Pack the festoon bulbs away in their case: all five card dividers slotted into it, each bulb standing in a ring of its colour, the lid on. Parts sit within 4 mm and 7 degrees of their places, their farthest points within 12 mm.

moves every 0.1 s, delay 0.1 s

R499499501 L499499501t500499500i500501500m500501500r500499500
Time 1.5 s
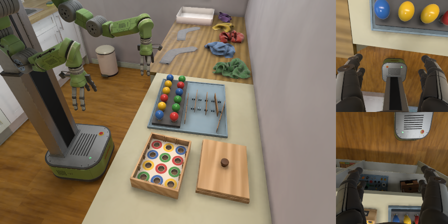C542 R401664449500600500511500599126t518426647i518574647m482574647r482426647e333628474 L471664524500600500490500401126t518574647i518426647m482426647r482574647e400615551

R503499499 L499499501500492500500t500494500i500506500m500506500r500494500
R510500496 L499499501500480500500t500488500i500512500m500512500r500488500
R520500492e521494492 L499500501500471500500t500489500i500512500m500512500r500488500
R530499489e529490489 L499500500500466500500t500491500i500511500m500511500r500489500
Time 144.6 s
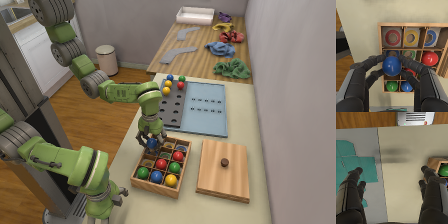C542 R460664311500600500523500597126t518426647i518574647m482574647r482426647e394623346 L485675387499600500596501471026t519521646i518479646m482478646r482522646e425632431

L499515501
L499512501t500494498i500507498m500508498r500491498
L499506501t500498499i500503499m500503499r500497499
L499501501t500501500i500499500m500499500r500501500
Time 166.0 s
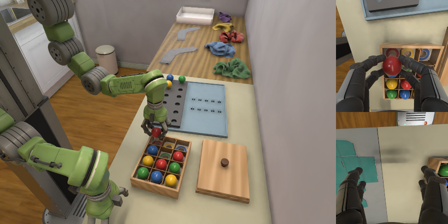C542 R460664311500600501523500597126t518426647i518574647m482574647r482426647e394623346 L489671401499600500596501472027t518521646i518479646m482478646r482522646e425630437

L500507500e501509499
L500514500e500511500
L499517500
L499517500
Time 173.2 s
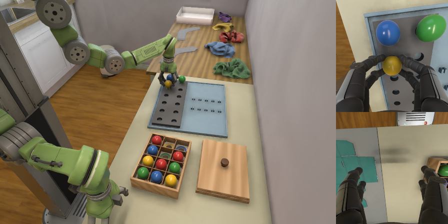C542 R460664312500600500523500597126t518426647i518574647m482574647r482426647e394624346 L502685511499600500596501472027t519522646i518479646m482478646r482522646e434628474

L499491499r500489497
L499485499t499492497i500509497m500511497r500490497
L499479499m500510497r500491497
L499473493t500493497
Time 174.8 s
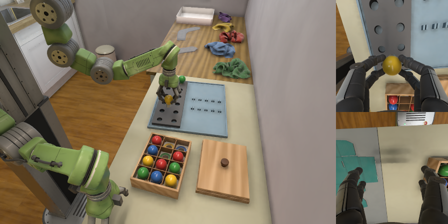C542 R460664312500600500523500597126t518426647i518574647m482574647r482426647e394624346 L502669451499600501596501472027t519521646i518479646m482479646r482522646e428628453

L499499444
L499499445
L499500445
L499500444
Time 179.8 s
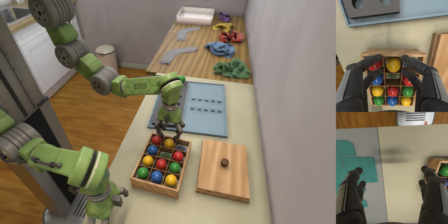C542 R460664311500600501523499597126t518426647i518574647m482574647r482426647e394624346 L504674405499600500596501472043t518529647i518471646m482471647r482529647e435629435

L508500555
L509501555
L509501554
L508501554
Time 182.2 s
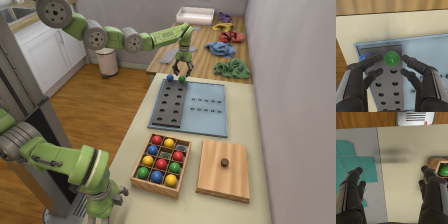C542 R460664312500600500523500597126t518426647i518574647m482574647r482426647e394624346 L523675525499600500596501472043t518529647i518471646m482471647r482529647e456608487

L498500499
L498505500
L498511499
L498515499
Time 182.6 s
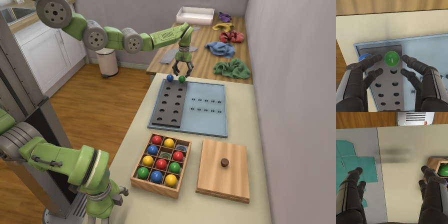C542 R460664312500600500523500597126t518426647i518574647m482574647r482426647e394624346 L523676525499600500596501472043t518529647i518471646m482471647r482529647e456608487

L498516499
L498514499
L498511499t500497500i500502500m500503500r500497500
L499505500t500494500i500505500m500505500r500494500
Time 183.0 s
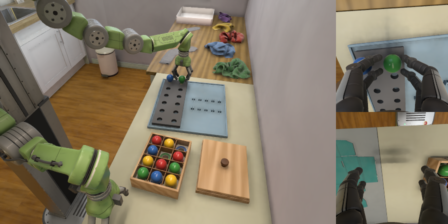C542 R460664312500600500523500597126t518426647i518574647m482574647r482426647e394624346 L523684525499600500596501472043t518529647i518471646m482471647r482529647e457609487

L498502499
Lt500495500i500505500m500505500r500495500
Lt500499500i500501500m500501500r500498500
Lt500495499i500505499m500506499r500493498
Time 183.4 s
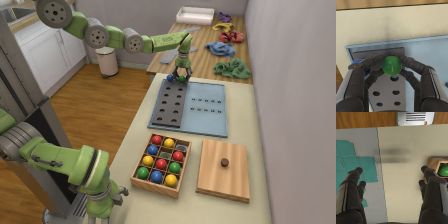C542 R460664312500600500523500597126t518426647i518574647m482574647r482426647e394624346 L523685525499600500596501472032t518523647i518475646m482476647r482524647e457609488

Lt500492497i500510497m500511497r500489496
Lt500492497i500511497m500512496r500488496
Lr500490497
hold
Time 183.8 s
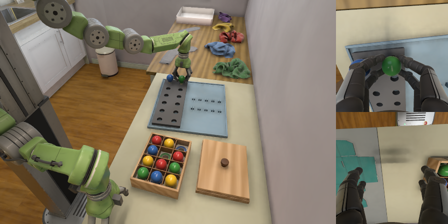C542 R460664312500600500523500597126t518426647i518574647m482574647r482426647e394624346 L523685525499600500596501472027t518521646i518477646m482477646r482521646e457609487

L498498498
hold
L498498498
hold
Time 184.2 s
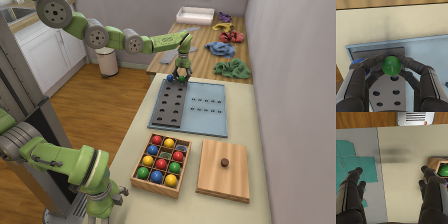C542 R460664312500600500523500597126t518426647i518574647m482574647r482426647e394624346 L523685525499600500596501472027t518521646i518478646m482478646r482521646e456609487

hold
L498495499
L498490499
L499484499
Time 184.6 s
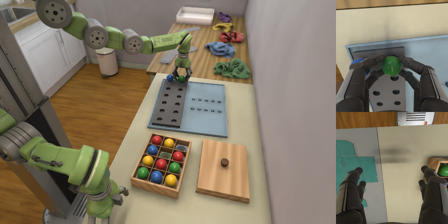C542 R460664312500600500523500597126t518426647i518574647m482574647r482426647e394624346 L523685525499600500596501472027t518521646i518478646m482478646r482521646e456610487

L498479498
L498471495
L497465490t500493498i500510497m500511497r500489497
L495467475i500511496m500512496
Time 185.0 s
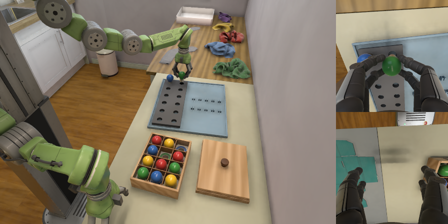C542 R460664312500600500523500597126t518426647i518574647m482574647r482426647e394624346 L522676524500600500596500472027t518521646i518478646m482478646r482521646e455610486

L492475459
L489486449i500511497e487518473
L489494445e487519472
L489499444
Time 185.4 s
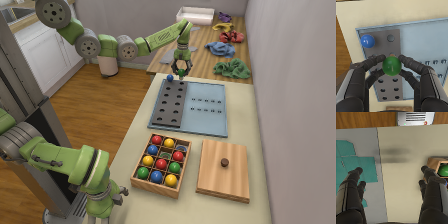C542 R460664312500600500523500597126t518426647i518574647m482574647r482426647e394624346 L520666509500600500596500472027t519521646i518478645m482478646r482521646e450615477

L489500444
L488501444
L489500445
L489500444
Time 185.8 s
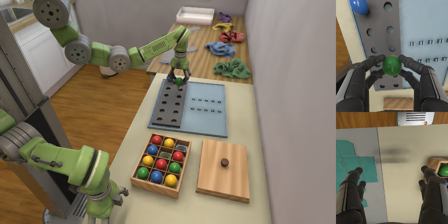C542 R460664312500600500523500597126t518426647i518574647m482574647r482426647e394624346 L516665485500600501596500472027t519521646i518478646m482478646r482521646e443622465

L489500444
L489499445
L489499446
L489500445
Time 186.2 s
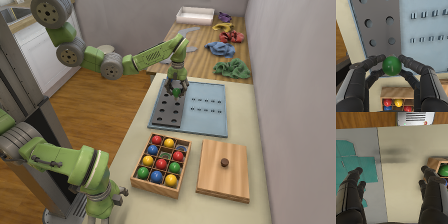C542 R460664312500600500523500597126t518426647i518574647m482574647r482426647e394624346 L512665461500600501596501472027t519521646i518478646m482478646r482521646e438625456

L489500446
L489499446
Re501501499 L489499446e496495481
L489499446e498495481
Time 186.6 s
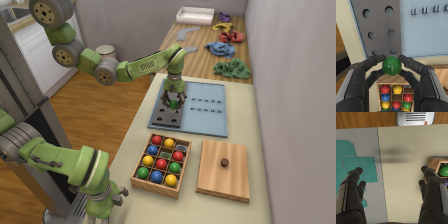C542 R460664312500600500523500597126t518426647i518574647m482574647r482426647e394624346 L508665437499600501596501472027t519521646i518478646m482478646r482521646e435626447

L489499446e501498480
L489500446e502499479
L489499446
L489500446
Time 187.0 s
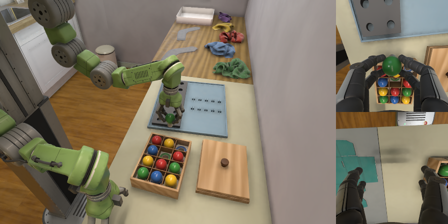C542 R460664311500600500523500597126t518426647i518574647m482574647r482426647e394624346 L503666413499600501596501472027t519521646i518478646m482478646r482521646e434625438

L490501448
L491504454
L492508462
L494511476
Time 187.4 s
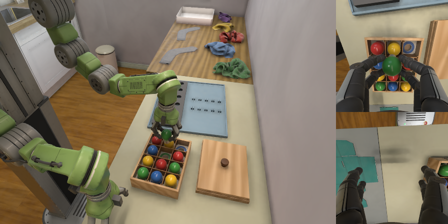C542 R460664311500600500523500597126t518426647i518574647m482574647r482426647e394624346 L500667390499600501596501472027t519521646i518478646m482478646r482521646e436624428

L496512489
L498508497
hold
hold
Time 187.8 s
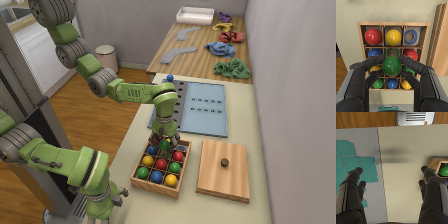C542 R460664311500600501523500597126t518426647i518574647m482574647r482426647e394624346 L498672383499600501596501472027t519521646i518478646m482478646r482521646e436625425

hold
hold
hold
L500500502
L500500503
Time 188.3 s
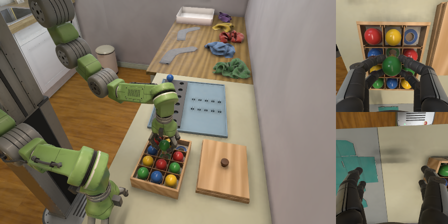C542 R460664311500600501523500597126t518426647i518574647m482574647r482426647e394624346 L498671383499600500596501472027t519521646i518478646m482478646r482521646e436625425

L500500503
hold
hold
L499506501
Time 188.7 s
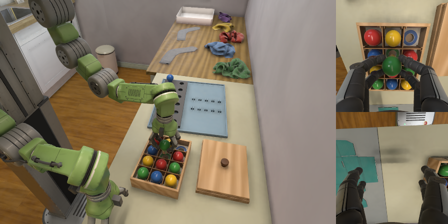C542 R460664311500600501523500597126t518426647i518574647m482574647r482426647e394624346 L498672383499600500596501472027t519521646i518478646m482478646r482521646e436625425

L500513501
L500517501
L500516501
L499514501
